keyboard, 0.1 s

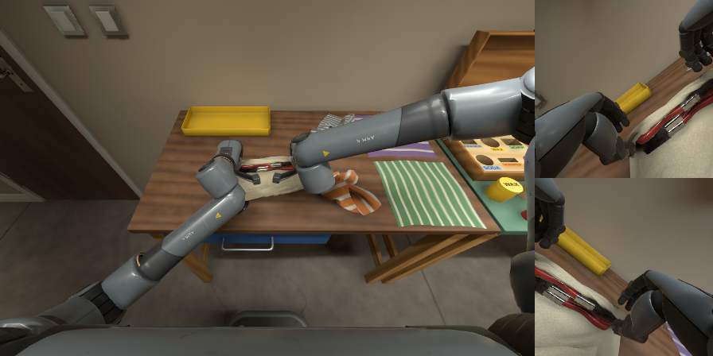R 93 497 468, 0 91 42, -1 -42 91, 26, tips 17 25 123, 25 68 125, 6 68 125, -14 68 121. L -98 496 460, 0 91 41, 0 41 -91, 27, tips 17 -25 124, 25 -68 124, 6 -68 125, -15 -69 121. Base. Head 0 52. Camera 1416, 0 79 62, 100 0 0

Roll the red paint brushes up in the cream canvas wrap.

L> x1
